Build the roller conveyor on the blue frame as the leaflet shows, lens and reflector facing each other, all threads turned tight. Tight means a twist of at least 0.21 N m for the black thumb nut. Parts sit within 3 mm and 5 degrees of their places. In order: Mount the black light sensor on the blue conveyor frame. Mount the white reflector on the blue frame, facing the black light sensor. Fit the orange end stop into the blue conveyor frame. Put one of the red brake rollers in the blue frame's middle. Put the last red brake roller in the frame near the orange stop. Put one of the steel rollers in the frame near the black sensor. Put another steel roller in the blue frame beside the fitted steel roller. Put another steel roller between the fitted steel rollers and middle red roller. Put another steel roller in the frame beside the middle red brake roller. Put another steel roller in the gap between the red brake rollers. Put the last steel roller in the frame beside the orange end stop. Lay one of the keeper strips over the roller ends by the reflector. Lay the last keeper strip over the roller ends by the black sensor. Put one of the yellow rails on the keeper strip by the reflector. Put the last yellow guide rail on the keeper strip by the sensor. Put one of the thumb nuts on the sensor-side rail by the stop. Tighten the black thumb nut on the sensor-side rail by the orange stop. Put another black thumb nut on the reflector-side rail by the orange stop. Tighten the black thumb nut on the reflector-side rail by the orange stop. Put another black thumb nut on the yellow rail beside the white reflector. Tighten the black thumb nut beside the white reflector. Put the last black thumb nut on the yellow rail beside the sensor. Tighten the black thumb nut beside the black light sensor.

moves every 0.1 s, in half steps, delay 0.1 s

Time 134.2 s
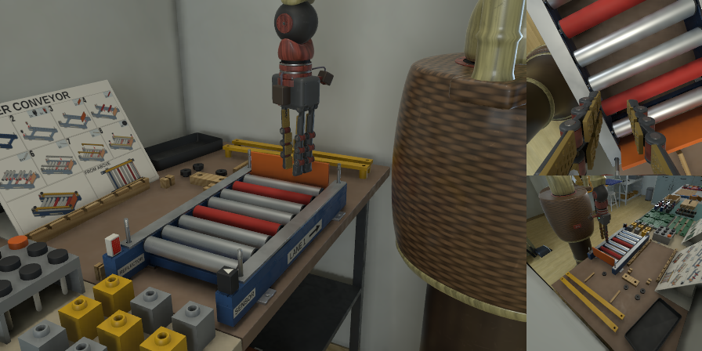C523 R515593489499600499440500580032e538422476

R507498610502538500500
R507498610502536500500
R507498612502536500500
R507498612502538498500
R507498610502538498500
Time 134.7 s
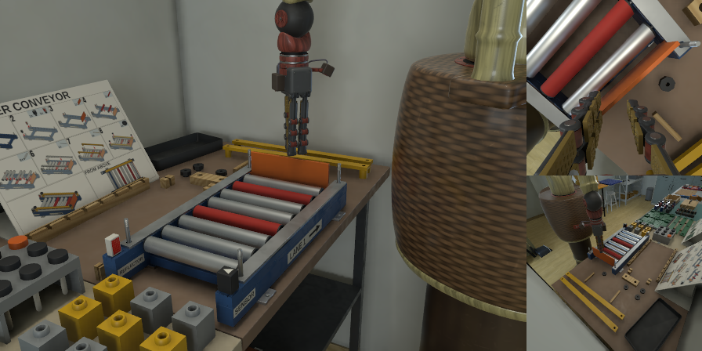C523 R517593519499600500471500596032e544426493

R507498610502538500500
R507498610502538500500
R507502610502536498500
R507506610502536498500
R508514606502536500500
